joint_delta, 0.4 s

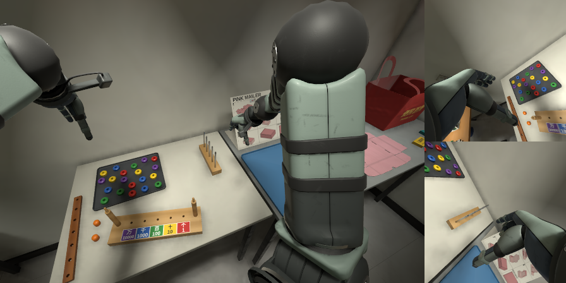R joints 155 8 -47 115 -30 -3 -26, 455 -449 284, 1 -11 -99, 100 -9 2, 61, tips 13 -11 103, 13 89 104, 5 37 63, -8 34 56. L joints 151 -13 38 65 43 -44 -4, 572 -21 462, 0 0 -100, -100 0 0, 81, tips 13 10 103, 18 -89 104, 3 -89 105, -11 -90 102. Torso joints 730. Base. Head -38 42. Camera 120 -54 711, 58 -46 -67, -62 -78 0

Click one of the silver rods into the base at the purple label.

R494590722526784643439499t500500500i500500500m500500500r500500500 L501500500500500499500500 B500500500
